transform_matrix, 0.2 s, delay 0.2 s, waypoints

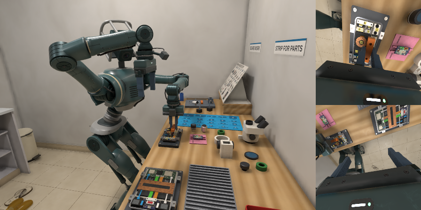R 337 -342 332, 0 0 -100, 0 -100 0, 110. L 374 -89 71, 0 0 -100, 100 9 0, 17. Base. Camera 619 -1001 484, -33 90 -29, 94 33 -5
right matrix: 1.000 0.000 -0.002 0.337 0.000 -1.000 -0.001 -0.342 -0.002 0.001 -1.000 0.332; gripper: 0.110
left matrix: -0.090 0.996 -0.004 0.374 0.996 0.090 -0.004 -0.089 -0.003 -0.004 -1.000 0.071; gripper: 0.017
base: 0.000 0.000 0.000

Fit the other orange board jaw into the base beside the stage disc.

right matrix: 1.000 0.000 0.000 0.337 0.000 -1.000 0.000 -0.343 0.000 0.000 -1.000 0.332
left matrix: -0.101 0.995 -0.005 0.373 0.995 0.101 0.002 -0.089 0.003 -0.005 -1.000 0.071; gripper: 0.000
base: -0.015 0.027 0.100
